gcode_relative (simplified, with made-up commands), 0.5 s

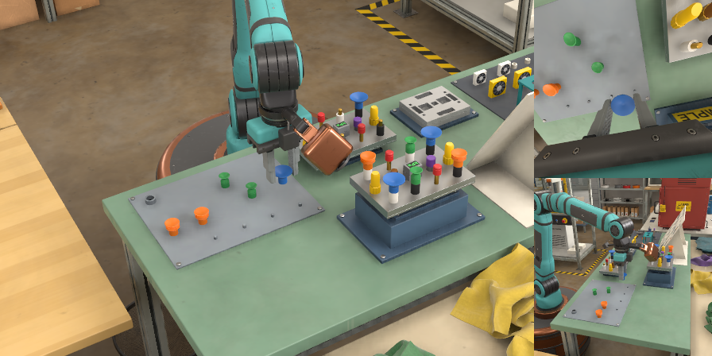R 751 0 82, 0 0 -100, -37 93 0, 37. Camera 2078 -114 1068, -80 5 -60, 11 99 -6

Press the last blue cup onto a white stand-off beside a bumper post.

G91 G1 X-71.7 Y65.3 Z27.9 A0.1 B0.2 C-3.5 S25.9
